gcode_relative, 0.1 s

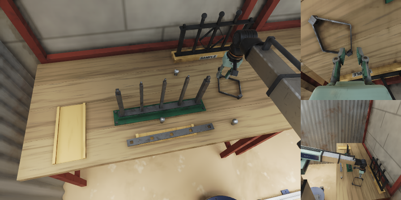R -35 -742 70, 0 0 -100, 95 -32 0, 34. Base. Camera 461 -245 761, -12 -51 -85, -98 19 3

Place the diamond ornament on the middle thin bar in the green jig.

G91 G1 X0.5 Y1.8 Z-3.0
